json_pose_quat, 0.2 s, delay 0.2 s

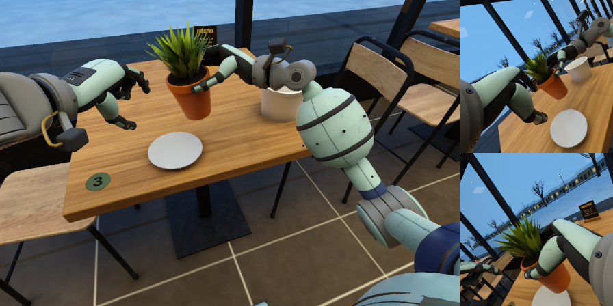R 604 -120 206, 14 94 -32, 97 -7 21, 80, tips 14 3 125, 19 99 126, 5 97 125, -13 105 121. L 534 2 196, 42 -36 -84, -65 53 -55, 39, tips 15 -10 124, 15 -84 126, 7 -44 74, -10 -40 66. Camera 124 -28 441, 67 -25 -70, -34 -94 0
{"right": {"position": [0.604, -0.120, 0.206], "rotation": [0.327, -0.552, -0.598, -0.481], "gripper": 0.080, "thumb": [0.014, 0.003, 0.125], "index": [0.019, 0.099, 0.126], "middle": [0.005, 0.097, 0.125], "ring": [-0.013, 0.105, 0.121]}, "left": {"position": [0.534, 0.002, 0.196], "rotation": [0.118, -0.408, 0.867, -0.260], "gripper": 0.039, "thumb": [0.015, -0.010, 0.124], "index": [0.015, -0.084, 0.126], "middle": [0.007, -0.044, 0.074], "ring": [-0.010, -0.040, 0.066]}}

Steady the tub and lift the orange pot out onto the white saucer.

{"right": {"position": [0.588, -0.059, 0.155], "rotation": [0.328, -0.549, -0.602, -0.479], "gripper": 0.065, "thumb": [0.015, 0.023, 0.124], "index": [0.022, 0.094, 0.127], "middle": [0.003, 0.094, 0.125], "ring": [-0.011, 0.098, 0.123]}, "left": {"position": [0.526, 0.099, 0.202], "rotation": [0.125, -0.437, 0.854, -0.254], "thumb": [0.015, -0.009, 0.124], "ring": [-0.010, -0.041, 0.065]}}
